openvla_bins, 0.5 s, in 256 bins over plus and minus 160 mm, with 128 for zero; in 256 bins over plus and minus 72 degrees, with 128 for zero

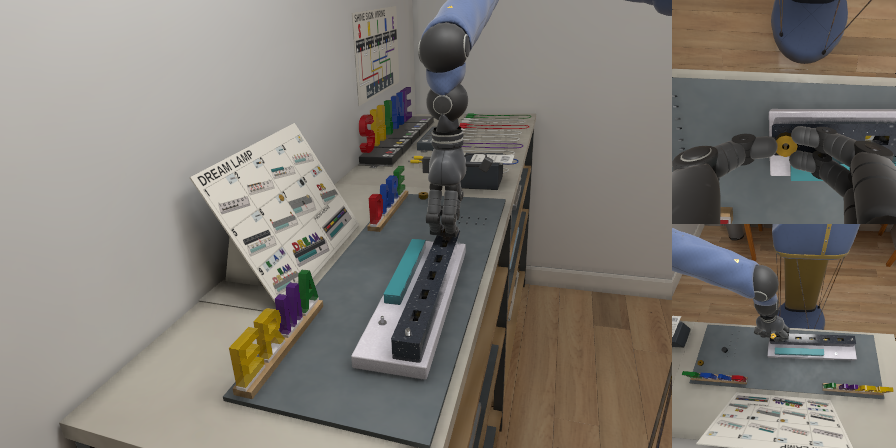R 233 11 1094, 9 92 38, -40 39 -83, 14, tips 0 -19 158, 15 18 160, -15 17 160. Base. Camera 1392, -9 -92 -39

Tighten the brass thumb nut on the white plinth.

129 129 127 136 210 162 1 128 126 129 128 130 129 128 129 128 128 128 128
